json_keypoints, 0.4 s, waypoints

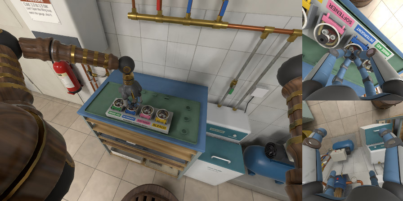R 516 -705 259, 0 0 -100, 84 54 0, 195, tips 0 -110 179, 109 0 179, 0 109 179, -109 0 179. L 566 301 92, 0 0 -100, -99 14 0, 18, tips 0 18 179, 19 0 178, 0 -19 178, -19 0 178. Base. Camera 112 25 710, 63 21 -75, 32 -95 0
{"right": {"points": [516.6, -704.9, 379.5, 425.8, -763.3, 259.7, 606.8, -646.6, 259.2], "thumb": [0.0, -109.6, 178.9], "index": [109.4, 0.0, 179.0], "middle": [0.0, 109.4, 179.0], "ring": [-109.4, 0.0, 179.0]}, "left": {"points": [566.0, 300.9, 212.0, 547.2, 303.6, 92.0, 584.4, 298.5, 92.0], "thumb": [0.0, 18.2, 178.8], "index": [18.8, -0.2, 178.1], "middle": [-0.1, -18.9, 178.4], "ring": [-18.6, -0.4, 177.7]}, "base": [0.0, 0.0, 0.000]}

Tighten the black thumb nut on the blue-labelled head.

{"right": {"points": [516.9, -705.0, 379.2, 426.1, -763.4, 259.5, 607.1, -646.8, 259.0]}, "left": {"points": [565.9, 300.8, 212.6, 556.7, 307.8, 92.7, 575.2, 294.4, 92.6], "thumb": [0.0, -0.1, 168.1], "index": [-6.0, -1.7, 162.7], "middle": [-0.8, 7.1, 162.4], "ring": [4.6, 1.2, 163.3]}, "base": [-0.2, 0.5, 0.000]}
